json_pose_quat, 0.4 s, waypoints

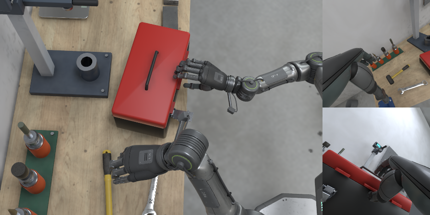R 622 -523 1058, 87 -15 -46, 46 -8 89, 65, tips 18 14 148, 25 98 149, 5 97 149, -15 98 145, -33 101 130. L 724 -81 1453, 0 0 -100, -100 0 0, 114, tips 18 13 147, 25 -124 148, 5 -124 149, -15 -125 145, -33 -123 122. Camera 645 250 2706, 3 -37 -93, -100 -5 -1
{"right": {"position": [0.622, -0.523, 1.058], "rotation": [0.397, 0.654, 0.551, 0.333], "gripper": 0.065, "thumb": [0.018, 0.014, 0.148], "index": [0.025, 0.098, 0.149], "middle": [0.005, 0.097, 0.149], "ring": [-0.015, 0.098, 0.145], "little": [-0.033, 0.101, 0.130]}, "left": {"position": [0.724, -0.081, 1.453], "rotation": [0.000, 0.708, -0.707, -0.002], "gripper": 0.114, "thumb": [0.018, 0.013, 0.147], "index": [0.025, -0.124, 0.148], "middle": [0.005, -0.124, 0.149], "ring": [-0.015, -0.125, 0.145], "little": [-0.033, -0.123, 0.122]}}

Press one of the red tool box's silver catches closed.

{"right": {"position": [0.588, -0.473, 1.013], "rotation": [0.429, 0.645, 0.528, 0.349], "gripper": 0.066}, "left": {"position": [0.723, -0.080, 1.453], "rotation": [0.000, 0.708, -0.707, -0.001]}}
